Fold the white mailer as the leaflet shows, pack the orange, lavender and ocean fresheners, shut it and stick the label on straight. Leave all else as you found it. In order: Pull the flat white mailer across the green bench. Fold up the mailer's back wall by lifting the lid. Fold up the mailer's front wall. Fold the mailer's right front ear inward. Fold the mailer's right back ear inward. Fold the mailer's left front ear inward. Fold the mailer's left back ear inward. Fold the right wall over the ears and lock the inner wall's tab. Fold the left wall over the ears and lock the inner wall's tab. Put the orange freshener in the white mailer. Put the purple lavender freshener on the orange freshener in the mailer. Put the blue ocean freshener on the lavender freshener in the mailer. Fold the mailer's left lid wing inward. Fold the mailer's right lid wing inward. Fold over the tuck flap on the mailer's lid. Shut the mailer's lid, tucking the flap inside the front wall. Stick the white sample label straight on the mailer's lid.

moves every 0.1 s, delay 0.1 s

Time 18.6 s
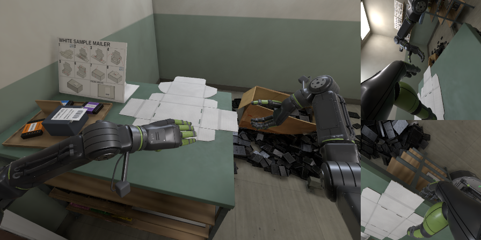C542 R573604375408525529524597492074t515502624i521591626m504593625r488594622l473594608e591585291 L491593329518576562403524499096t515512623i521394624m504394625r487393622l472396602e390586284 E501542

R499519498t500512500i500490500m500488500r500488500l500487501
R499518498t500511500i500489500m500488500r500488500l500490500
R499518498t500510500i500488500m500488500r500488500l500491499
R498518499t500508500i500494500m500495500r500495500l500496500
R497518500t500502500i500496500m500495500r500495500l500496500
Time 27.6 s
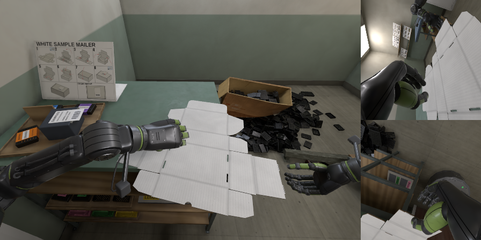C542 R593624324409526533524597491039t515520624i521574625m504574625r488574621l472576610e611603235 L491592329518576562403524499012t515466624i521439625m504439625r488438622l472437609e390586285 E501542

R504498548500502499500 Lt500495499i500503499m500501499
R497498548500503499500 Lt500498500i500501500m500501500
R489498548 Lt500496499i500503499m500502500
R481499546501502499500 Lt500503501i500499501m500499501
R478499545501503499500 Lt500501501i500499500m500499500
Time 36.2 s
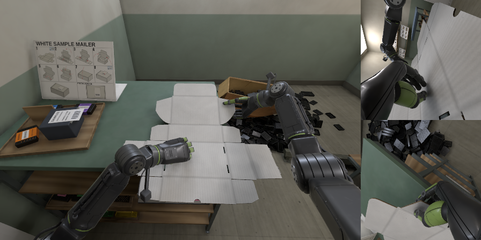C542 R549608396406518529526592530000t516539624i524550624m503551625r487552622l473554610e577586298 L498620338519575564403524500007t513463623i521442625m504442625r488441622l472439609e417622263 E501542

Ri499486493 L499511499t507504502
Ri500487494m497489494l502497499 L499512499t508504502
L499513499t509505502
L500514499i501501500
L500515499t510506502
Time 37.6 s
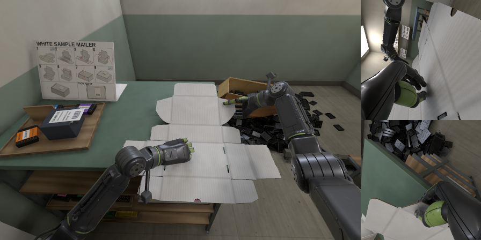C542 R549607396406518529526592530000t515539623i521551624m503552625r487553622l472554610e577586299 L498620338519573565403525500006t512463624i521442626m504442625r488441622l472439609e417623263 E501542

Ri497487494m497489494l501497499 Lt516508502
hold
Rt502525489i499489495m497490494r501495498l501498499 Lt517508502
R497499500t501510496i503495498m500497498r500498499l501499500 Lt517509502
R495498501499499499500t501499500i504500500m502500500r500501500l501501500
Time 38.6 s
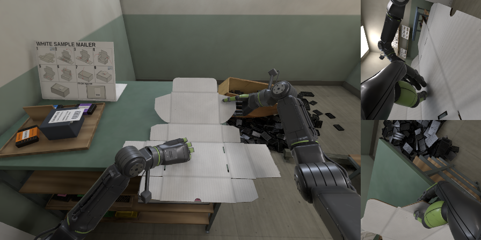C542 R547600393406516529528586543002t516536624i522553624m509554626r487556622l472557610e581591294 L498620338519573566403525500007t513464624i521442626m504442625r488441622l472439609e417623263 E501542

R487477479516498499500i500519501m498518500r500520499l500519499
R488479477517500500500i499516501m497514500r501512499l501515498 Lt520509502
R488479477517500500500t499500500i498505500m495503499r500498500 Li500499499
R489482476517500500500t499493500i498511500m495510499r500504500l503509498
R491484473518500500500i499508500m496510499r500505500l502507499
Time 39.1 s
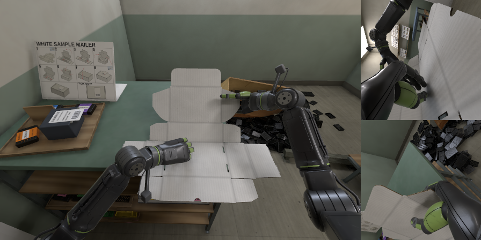C542 R540587381405511530530566569040t516520625i522575625m506575626r488576621l473581608e585602283 L498620338519573566403525501007t513464624i521443625m504442625r488441622l472439609e416623263 E501542

R492485472518499500500i500505500m498508500r500506500l501506499 Lt515507502i500498500
R492486472518499500500t500496500i500501500m501501500r500503500l501508498 Lt506498500i500501500m500501499
R492489473517500501500t500496500i500501500r500502500l501505499 Lt505493498i500503499m500502499
R494493474516500501500l501504500 Lt505490497i500505499m500503499
R495494474516499500500 Lt505490497
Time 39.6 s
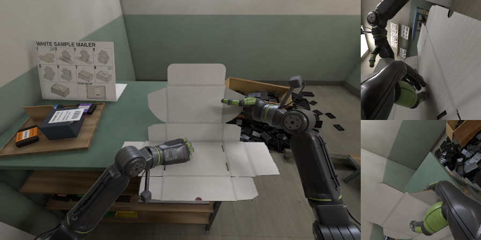C542 R537580366405503532530539587056t515513625i521583625m503584625r488585622l474594606e588613268 L498620338519573565403525500006t511463623i520442624m504443624r488441622l472439609e416623263 E501542

R496494472516499500500t500494500i500505500m501504501r500504500l501500501 L499515499t503494498
R495496464516500500500m501505501l501500500 L498516499
R495498454515500500500i500505500m501505500r500505500l500502499 Lt501499500
R495501454514500500500t500496500i500504500m500504500r499505500l500501500 Li501502500
R496504460512500500500t500494500i500506500m499505500r499506500 Lt501500500
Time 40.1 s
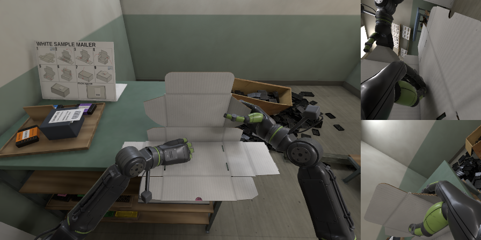C542 R536577347405494531530511595067t515506625i521588625m505589626r488591621l474596606e588621248 L498621338521573565404527501000t515455621i520444624m504445624r488441622l472439609e417623263 E501542

R497506468509500500500m499504500l500499501 L498516499t501501500i501502500m500499500
R498507475507500500500r500501500l499498501 L498517499t501502501i501501500
R499505487504500501500r500498500l499498501 Lt501503501
R499502497l499497501 Lt501502501
hold
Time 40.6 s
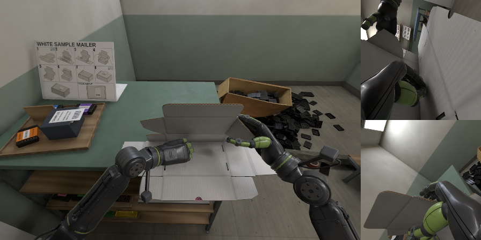C542 R535579331405489530530495595078t515500625i521594626m504594626r487596621l473596606e590621229 L498621339521573565404527501000t515455621i519443624m504444624r488441622l472439609e417623263 E501542

Rl500497501 Lt501501501i502502500
Rl500497501
hold
Rl500496502
Rl501496502
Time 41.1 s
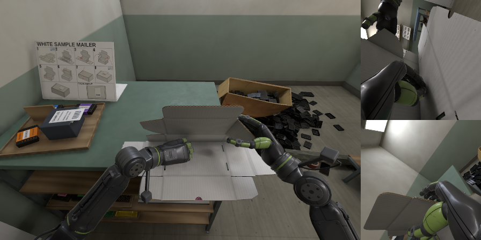C542 R535580331405489530530495595078t515500625i521594626m504594626r487594621l473594607e590621228 L498621339521573565404527500000t515455621i519443624m504444624r488441622l472439609e417623263 E501542

Rl501494502 Lt501503501i501501500
Rl501496501 Lt501504501
Rl500498500
hold
Lt501502501i502502500
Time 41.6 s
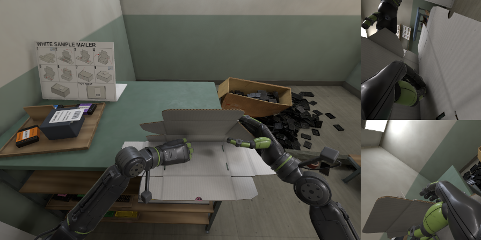C542 R535580331405489530530495595078t515500625i521594626m504594626r487594621l473591608e590621228 L498621338521573565404527500000t514456621i519443624m504444624r488441622l472439609e416623263 E501542

R506499509498499500500 Lt501501500
R516498520495498500500l500498501 Lt501500500
R522497527494497500500l500498501
R525496529493497500500i500498500m500498500r500497500l501495502 Li501503500m500501500
R530497528493499501500t501503500m500499499l500502500
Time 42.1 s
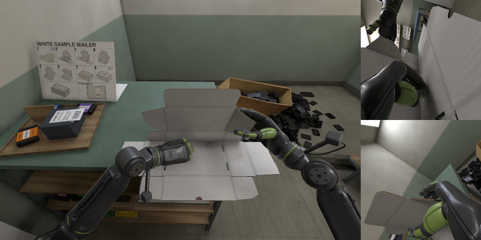C542 R542578339404491527527502596078t515500625i521594626m504594626r487594622l473589609e595618235 L498621339521573565404527500000t515456621i519443624m504444624r488441622l472439609e417623263 E501542

R537498528492500503500t501514501i500493501m500496500l499504499
R541499528492501505500t501526499i500487500m500493499l499503499
R542500528492501505500t501525498i500487500m500493500r500495500l499498501 Lt501501501i502502500m500499500
R534507509501499499500t501523495i500485498m500490499r500491500 Lt501502501i502501500
R522517482514497489500t502525491i500480496m500483498r500488500l500497501
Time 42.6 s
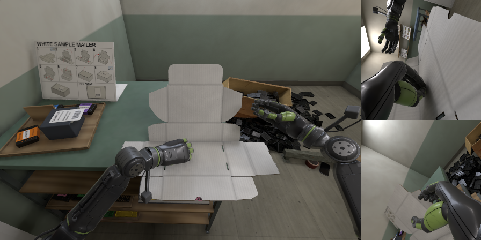C542 R563577352404488527525515596042t516526624i521579626m504586625r487589621l472590609e602611246 L498621338521573565404527501000t514456621i519443624m504444624r488441622l472439609e416623263 E501542

R514523466522497484500t499487501i500501500m500493500l500492500 L499517500493500504500t501503501
R510524462524496483500i500507501m500499501l500494500 L499516501488499505500
R502524463524495482500t498478505 L499516501486498505500
R494523462524495482500l500498499 L499516501487499504500
R483520462524495482500l500498500 L498517501488500504500
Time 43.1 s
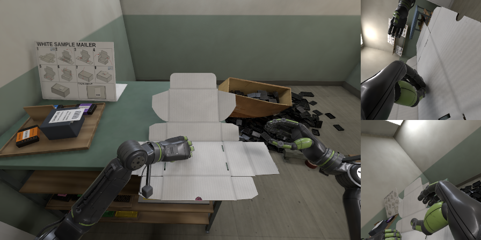C542 R569591333402509519516470594045t515517624i521577625m504578625r487579622l473582609e592620235 L498621339518581556403525496000t514456621i519444624m504444624r488441622l472439609e418622267 E501542

R475518465524495482500 L498517501489501503500t501501501
R470516467524495482500 L498517501489501503500i501501500
R467515468524495482500 L498517501489500503500
R466514468524495483500 L498517501489500503500
R466515468523495483500 L499517501489500503500
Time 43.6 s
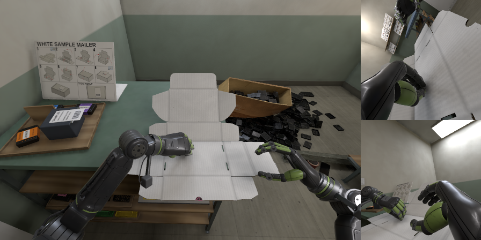C542 R555601313408533521491430570047t515516625i521578625m504578625r487579622l473580609e579626223 L498621339518588544403523493000t514455621i520443624m504444624r488441622l472439609e420619273 E501542

R466515469523495482500 L499517501489501503500
R464515471524495482500e488497472 L499517501489501503500
R461515476524495483500e499492470 L499517501490500503500t501504501
R458515481523495483500e497493476 L499517501490500503500i501502500
R456515487516497488500e496494481 L499517501490501503500
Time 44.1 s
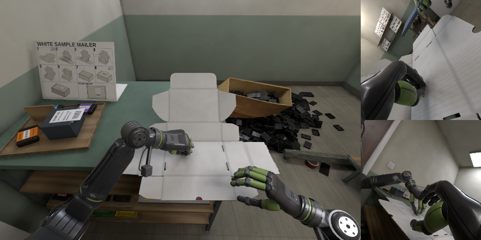C542 R535610298420551533459415532047t515516625i521578625m504578625r487579622l473580609e570626209 L498621340518594530403522490000t514455621i520443624m504444624r488441622l472439609e422617278 E501542

R456515493e497495484 L499517501490501503500t502502501i501502500
R464524497e500495488 L499517501490500503500t502500501i501503500m500501500
R478534502500500500500e496499494 L499517501490500503500t502498500i501504499
R490527511 L499517501490501503500t501499500
R496509520 L499516500490501502500t501501500i500503499
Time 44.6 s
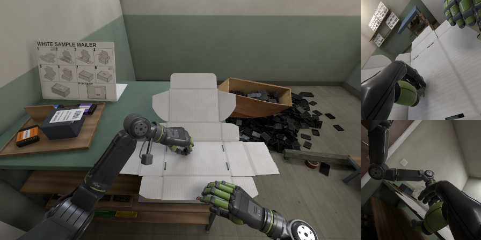C542 R517624295424553537452415523047t515516625i521578625m504578625r487579622l473580609e568624202 L498621341518597516403520487000t515454621i520443624m504444624r488441622l472439609e425614283 E501542

R500497526 L499516500490500502500t501502501i500503500
R501494526 L499516500490500503500
R500486517 L499516500491500503500t501501501
R500474506 L499516500491501503500
R500467506 L499516498493501502500t501502502m500499501
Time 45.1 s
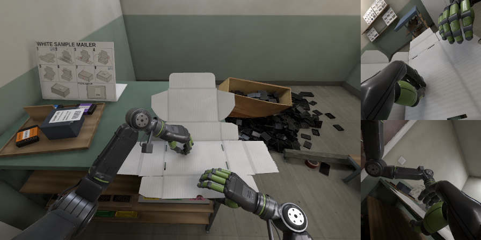C542 R517620305424553537452415523049t517513625i521578625m504578625r487579622l473580609e568627212 L498621341517598501403517484000t515454620i520443624m504445624r488441622l472439609e427612286 E501542

R500466512t498503499 Lt501503502
R500469518t498504499 Li500501500
R500474524 Lt501505502m500499501
R500481530t497506500 L499516498497500503500t501506502
R500490534t497508500 Lt501507502i501500500
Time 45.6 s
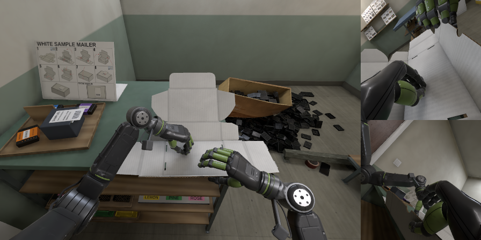C542 R516604313423553536452415523052t517511624i521578625m504578625r487579622l473580609e574628224 L498621341518598498403517484000t515454621i520443625m504444623r488441622l472439609e428611287 E501542

R501497532t496509499
R500503527500500499500t495510499
R500508523t494508499 Lt501503502i500501500
R500511520 Lt501500501i500503499m500499501
R500509514t494503500 Lt501499501m500500501
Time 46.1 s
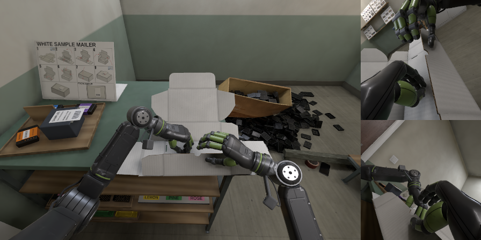C542 R517604327423553536452415523043t517520624i521578625m504578625r487579622l473580609e574628240 L498621341517598498403517484000t515455620i521444624m504445623r488441622l472439609e428611288 E501542

Rt494500500 Lt501500501m500500501
R500503502t495498500 Lt501501501i500503499
Rt495496500 L499516497t501503501i500502499m500500501
Rt496495500 Li500502500
Rt496494500 Lt501504502
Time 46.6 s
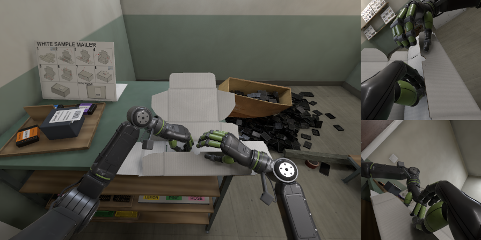C542 R517605330424553536452415523041t514522624i521578625m504578625r487579622l473580609e574628242 L498621341517599498403517484000t515454620i521443624m504444623r488441622l472439609e428611287 E501542

Rt497493500 Lt501503502
Rt497492500
Rt498491501 Lt501504502i500501500
Rt498491501 Lm500499501
Rt498491501 Lt501505502
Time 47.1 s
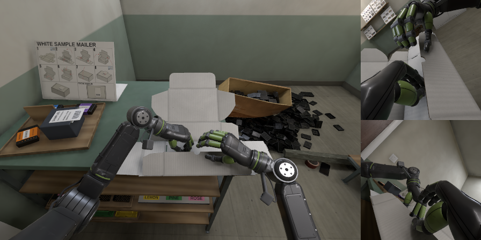C542 R517605330424553536452415523044t513519624i521578625m504578625r487579622l473580609e574628242 L499621341517598498403517484000t515454621i521444625m504445623r488441622l472439609e428611287 E501542

Rt499492500 Lt501506502i500499500
R501497496500499500500t499492500 Lt500507502m500498501
R503489486t499492500 Lt500507503m500498502
R504489478500499500500t499494500 Lt501505502i500500501
R502497474 Lt501501501i500502499m500500501
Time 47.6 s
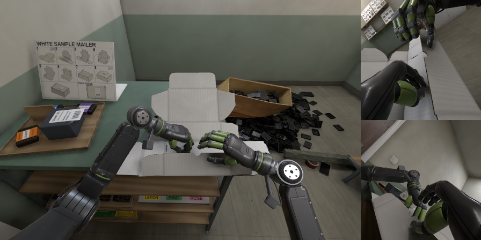C542 R518602325423553536452415522050t514513624i521578625m504578625r487579622l473580609e575628240 L499621341517598498403517484000t515454620i521444624m504445623r488441622l472439609e428611287 E501542

R500503472t499498500 Li500503499
R500503472t500497500i500503500m500503500r500503500l500502500 Li500502499
R505496475i500504500m500504500l500504500 L499516497500500502500t501502502
R512486478t501501500 L499516496503498502500t501501501
R518482480497499501500t501503500 L499516496505498502500
